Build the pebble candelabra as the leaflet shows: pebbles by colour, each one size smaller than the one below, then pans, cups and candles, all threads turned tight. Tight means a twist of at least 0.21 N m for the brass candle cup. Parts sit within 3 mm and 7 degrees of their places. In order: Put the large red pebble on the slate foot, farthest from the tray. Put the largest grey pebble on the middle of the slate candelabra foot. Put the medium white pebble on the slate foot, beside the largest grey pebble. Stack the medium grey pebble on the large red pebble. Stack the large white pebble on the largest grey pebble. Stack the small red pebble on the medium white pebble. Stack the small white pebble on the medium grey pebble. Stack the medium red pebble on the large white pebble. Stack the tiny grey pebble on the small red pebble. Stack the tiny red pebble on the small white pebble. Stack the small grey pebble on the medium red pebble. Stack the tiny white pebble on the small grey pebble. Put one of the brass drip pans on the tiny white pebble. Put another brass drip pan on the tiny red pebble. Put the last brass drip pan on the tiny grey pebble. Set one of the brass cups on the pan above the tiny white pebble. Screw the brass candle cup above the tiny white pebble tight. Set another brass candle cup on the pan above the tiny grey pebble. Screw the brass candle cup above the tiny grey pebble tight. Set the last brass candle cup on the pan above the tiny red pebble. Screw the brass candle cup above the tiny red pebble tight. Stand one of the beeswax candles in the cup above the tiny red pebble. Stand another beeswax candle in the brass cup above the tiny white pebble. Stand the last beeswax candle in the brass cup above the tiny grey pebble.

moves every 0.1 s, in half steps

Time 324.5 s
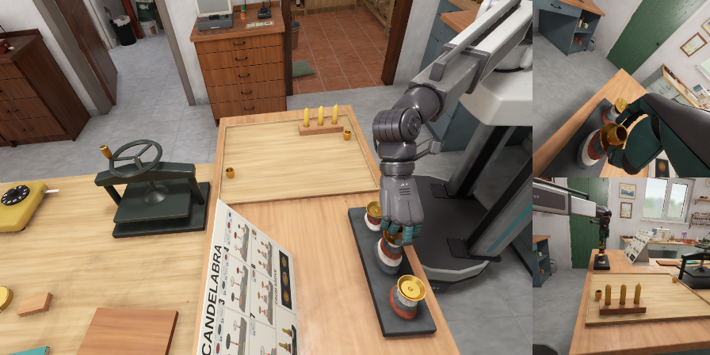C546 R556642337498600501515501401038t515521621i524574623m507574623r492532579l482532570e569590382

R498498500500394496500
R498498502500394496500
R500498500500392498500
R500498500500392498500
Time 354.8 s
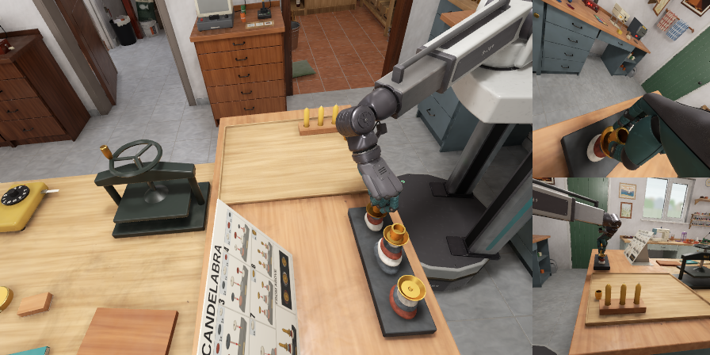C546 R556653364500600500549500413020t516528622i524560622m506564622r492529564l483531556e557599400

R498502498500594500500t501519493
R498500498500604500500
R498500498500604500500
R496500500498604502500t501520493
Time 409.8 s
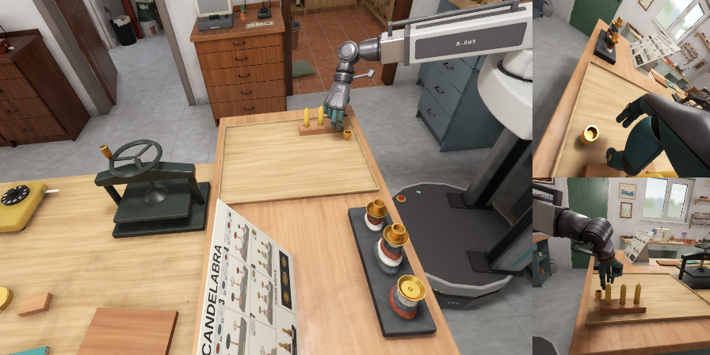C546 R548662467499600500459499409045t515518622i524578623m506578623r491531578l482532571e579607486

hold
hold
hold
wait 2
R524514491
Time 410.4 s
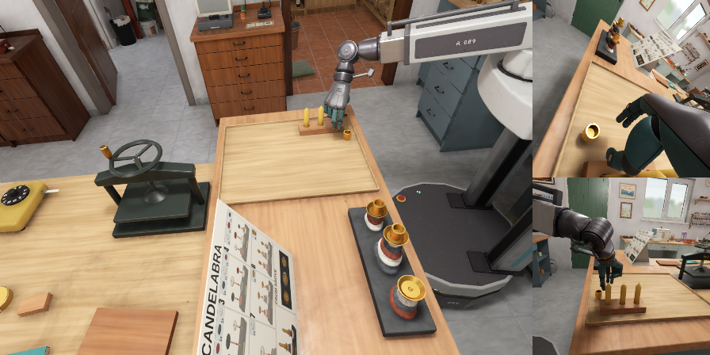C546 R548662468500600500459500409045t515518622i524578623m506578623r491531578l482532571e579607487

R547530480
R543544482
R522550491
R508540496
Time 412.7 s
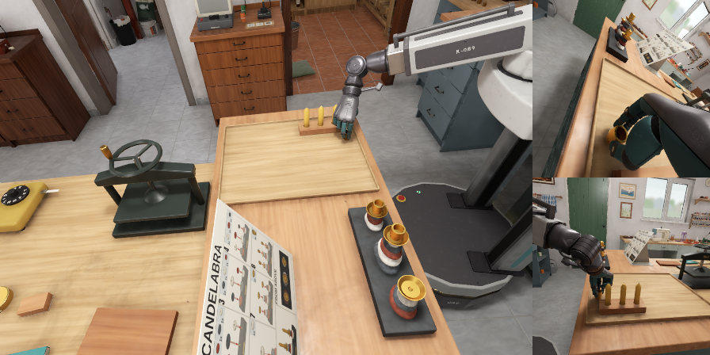C546 R556673464500600500459500409020t515529621i525564623m506564623r492530574l483531566e587615484

R497450478500496498500t504531486i497483495m499482492r500499496l501499496
R493444446500494498500t504528488i496484496m500484493r500499496l501499496
R488448419500490500500t504526489i496486496m501486494r500499496l501500497
R487452409500488500500t503523491i497487496m501488495r500499496l501500497
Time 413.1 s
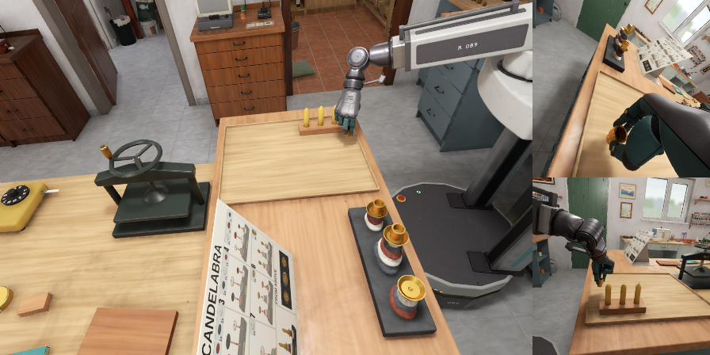C546 R555662454500600501463501407020t515529621i524564623m505564623r492529569l484530560e585606475

R487452405498488500500t502520493i498488497m500489496r500499496
R487454407498490500500t502518494i498489497m500490496r500500496l500501498
R487454407498488500500t502518494i498490498
R485452405498488500500t502517494r500500497l500501499
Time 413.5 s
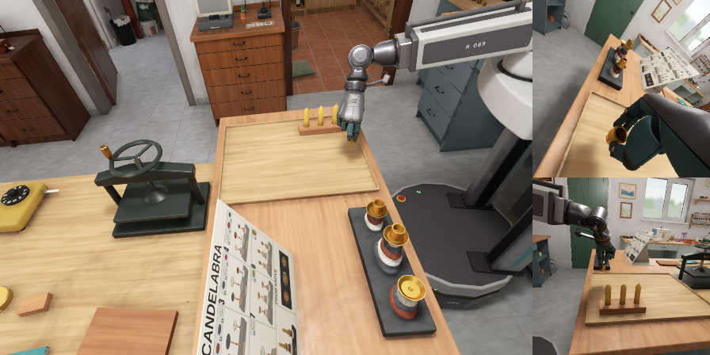C546 R553652434500600501471501404021t515528621i524564623m506564623r492528566l483531557e581598459

R485454405498488500500t502519493r500500497
R487454407498488500500
R487454407498488502500
R487454405496490502500
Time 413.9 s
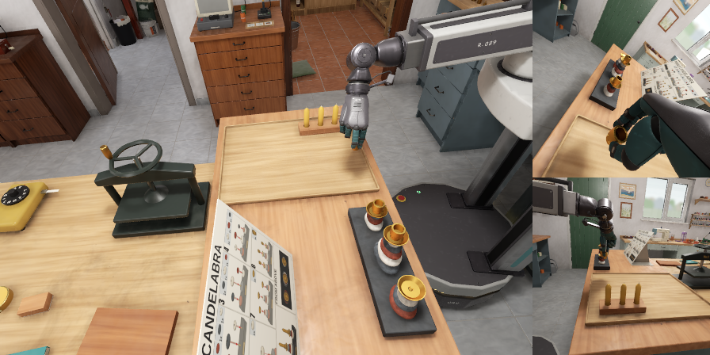C546 R550642414500600501480501402020t515528621i524563623m506564623r492528564l483531556e576590443

R489456403496490500500
R491460401498488500500
R493466404498486500500
R495470402498486500500
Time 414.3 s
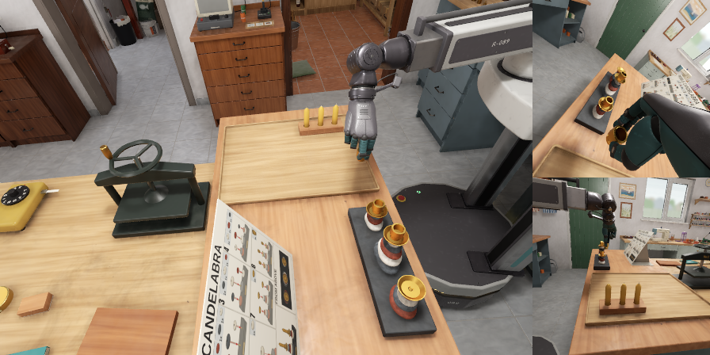C546 R549634395500600501488501401020t515528621i524563623m506564623r492528564l483531556e572583426

R499474400498488500500
R501478400498486500500
R503482398498486500500
R505488398498486500500
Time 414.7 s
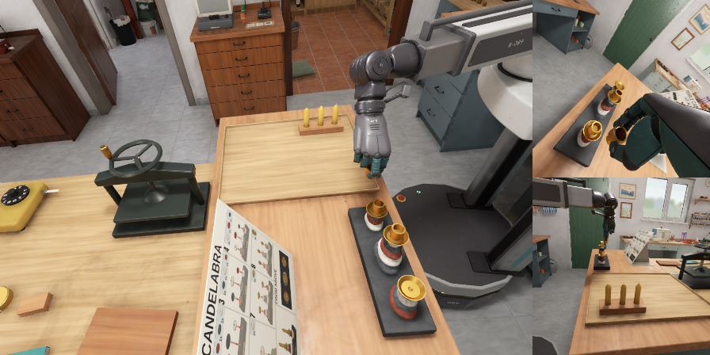C546 R549629370500600501499501400020t515528621i524563623m506564623r492528564l483531556e568579407

R509492396498486500500
R511494396498486500500
R513498397498486500500
R513502399498486500500
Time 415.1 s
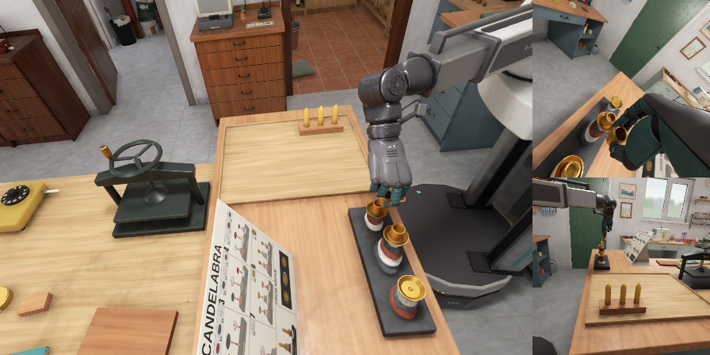C546 R552628347500600501510501400020t515528621i524563623m506564623r492528564l483531556e566578387

R513504399498486500500
R515506399498486500500
R515506399498484500500
R515506397498484500500
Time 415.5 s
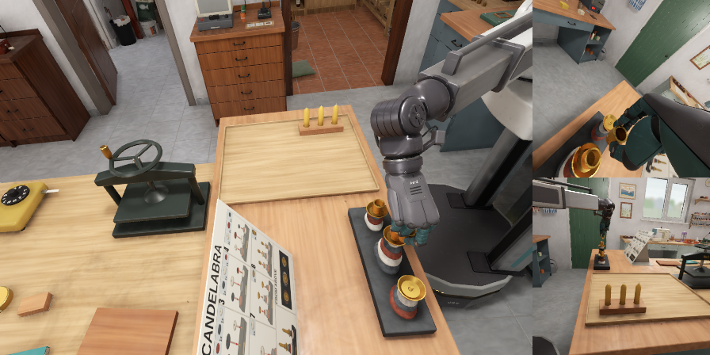C546 R555629325500600501521501402020t515528621i524563623m506564623r492528564l483531556e565579366

R512522411498488500500
R509550434498492500500
R504564462498494500500
R501560488
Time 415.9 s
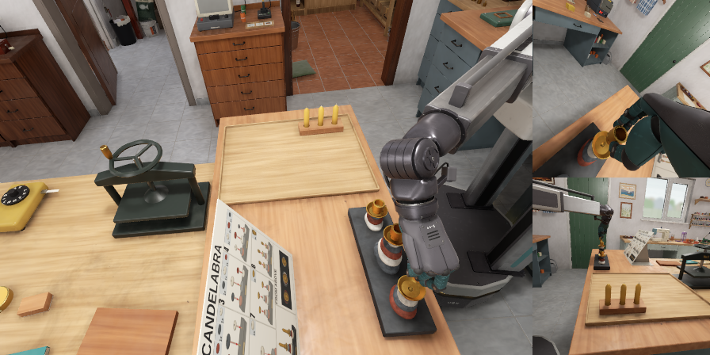C546 R557638309500600501528501404020t515528621i524563623m506564623r492528564l483531556e564587352

R498542500498476500500
R498520504498434500500
R496504502498404500500
R496498502500392500500
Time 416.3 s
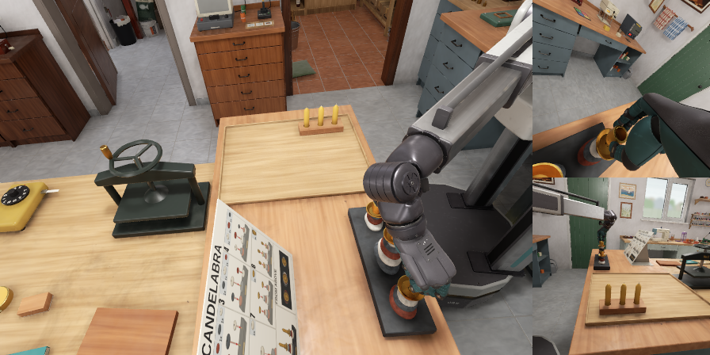C546 R558644309500600500564500423020t515528621i524563623m506564623r492528564l483531556e556592345

R496496502500406498500
R496496502500438498500
R498496502502466498500
hold
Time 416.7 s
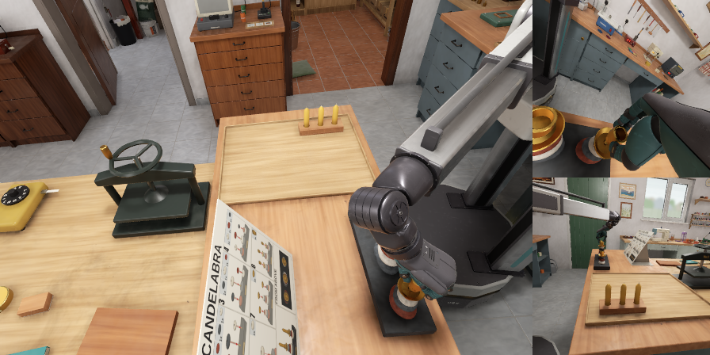C546 R557644309500600500593500463020t515528621i524563623m506564623r492528564l483531556e548592333

R498498502
hold
hold
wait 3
R498506504
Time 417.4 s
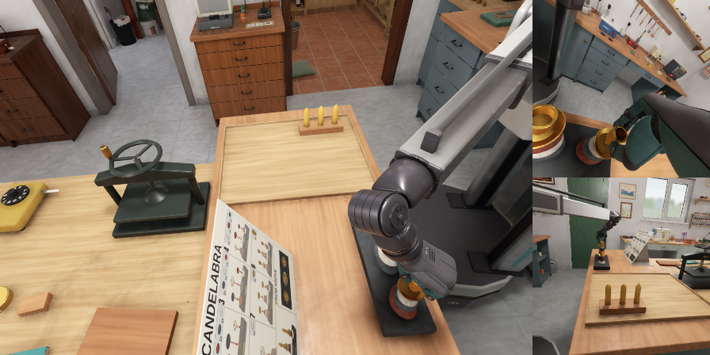C546 R557644309500600501593500464020t515528621i524563623m506564623r492528564l483531556e548592333

R496514504
R496516504t504519494i498490497
R498514502
R500508502
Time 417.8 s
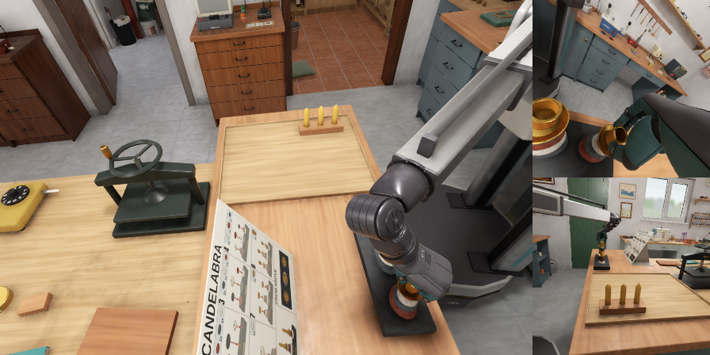C546 R557647309501600500593500464020t515527622i524563623m506563623r492528564l483531556e547595333

Rt503523491i497489497m500490496
Rt503526490i497487497m500489496
Rt504527489m499488495
R500502502500502500500t504528489i498486496
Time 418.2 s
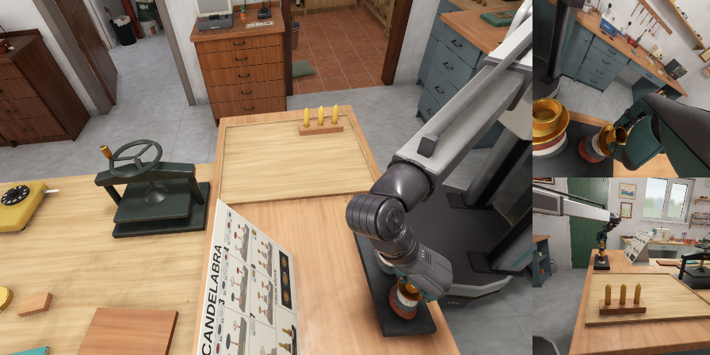C546 R557647309500600500593500464020t515527622i523562623m506563623r492528564l483531556e547595333

R500504502500518500500t503525490i498488496m499489495
R500504500498540500500t503523492i498489497m500490496
R500502500498568500500t503521492i498489497m500491496
R500502500500590500500t503522492
